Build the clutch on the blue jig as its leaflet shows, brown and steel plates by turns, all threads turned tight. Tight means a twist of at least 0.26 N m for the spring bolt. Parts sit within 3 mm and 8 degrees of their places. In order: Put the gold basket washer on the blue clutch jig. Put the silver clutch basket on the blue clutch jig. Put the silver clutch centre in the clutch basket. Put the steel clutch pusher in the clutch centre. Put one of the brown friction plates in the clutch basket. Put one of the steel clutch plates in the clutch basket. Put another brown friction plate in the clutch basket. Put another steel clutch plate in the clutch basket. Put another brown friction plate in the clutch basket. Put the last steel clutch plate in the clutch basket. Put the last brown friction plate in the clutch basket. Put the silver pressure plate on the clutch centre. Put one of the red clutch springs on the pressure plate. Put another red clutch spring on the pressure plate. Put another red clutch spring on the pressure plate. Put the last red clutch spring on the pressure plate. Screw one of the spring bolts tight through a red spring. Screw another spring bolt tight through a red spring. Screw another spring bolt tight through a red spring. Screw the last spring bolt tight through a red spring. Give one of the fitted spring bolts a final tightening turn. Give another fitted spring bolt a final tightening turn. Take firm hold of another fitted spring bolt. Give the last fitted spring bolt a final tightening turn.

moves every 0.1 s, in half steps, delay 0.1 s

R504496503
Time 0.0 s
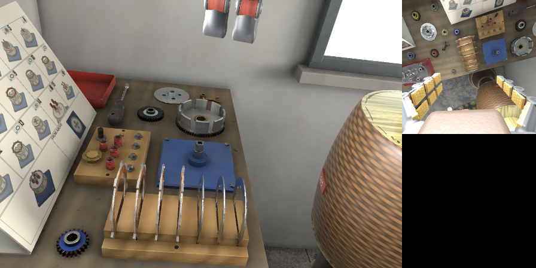C532 R510519336500600500519500598132e602408368

B498504500
B494512500
B490521500
B489524500
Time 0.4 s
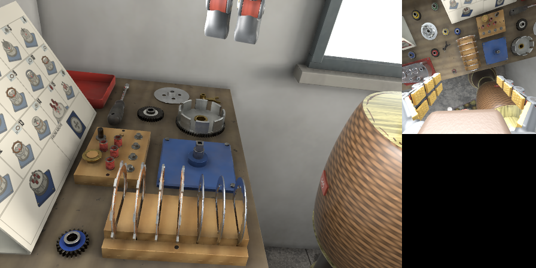C532 R511519333500600500520500598132e603408363

R503498494 B491519500
hold
hold
hold
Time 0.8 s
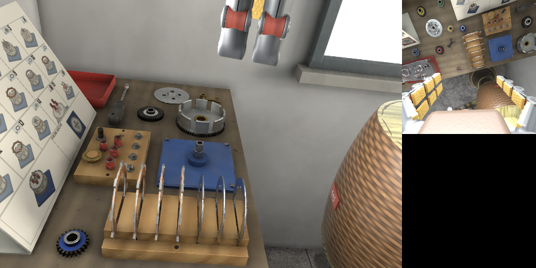C532 R513519325500600501519499598132e604408358

hold
hold
hold
hold
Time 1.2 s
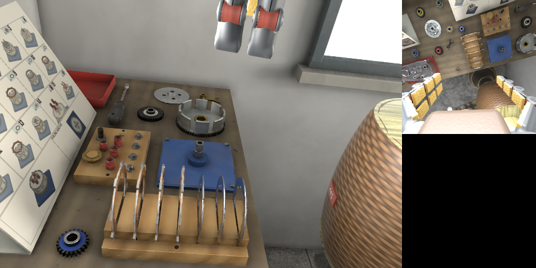C532 R512519327500600500520500598132e604408358

hold
hold
hold
R483516517500496500460
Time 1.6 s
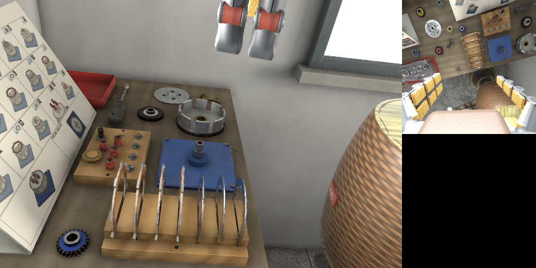C532 R512519327500600500519500598132e604408358

R459538535500490500460
R435562555500486500460
R421572567500484502500
R418578572500482502460
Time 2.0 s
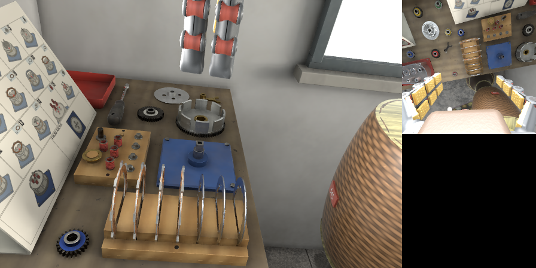C532 R503528334501600500512500599129e595410358

R417580574502480502460
R417580574502480502460
R415578574501480504460
R416578572501482504460
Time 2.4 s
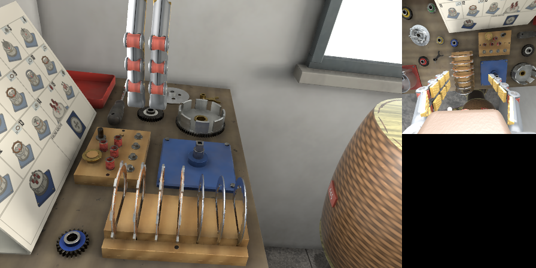C532 R485545349502600500499500600095e576418359

R414580572501482504464
R416582572502482502500
R418584572500482502500
R430588560499484504500
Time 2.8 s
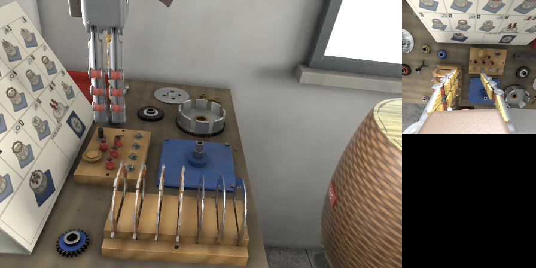C532 R467563364502600500486500599058e556431364

R444594549501486504500
R464586532501490504500
R476572522502494502500
R485548514502496502500
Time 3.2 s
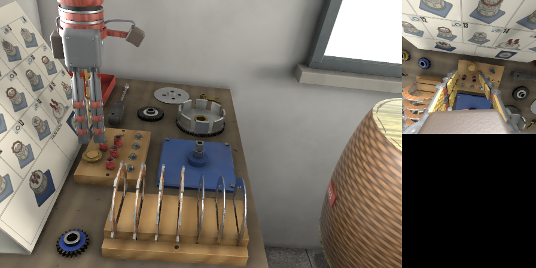C532 R456582373501600499477501597054e541446369

R492530511
R497510506
R502502502500500502500
hold
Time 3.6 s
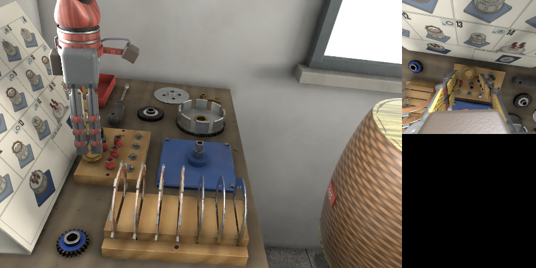C532 R454588374500600500476500597054e537452370

hold
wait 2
R502494502
R504492503
hold
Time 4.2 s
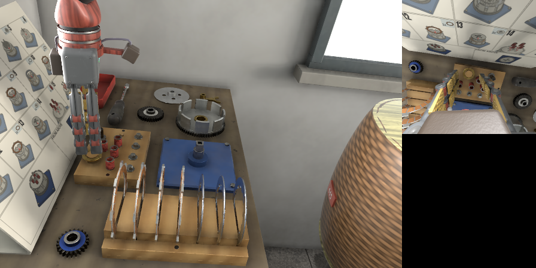C532 R454588374500600500476500597054e537452370

hold
hold
hold
R504504501
R504510501
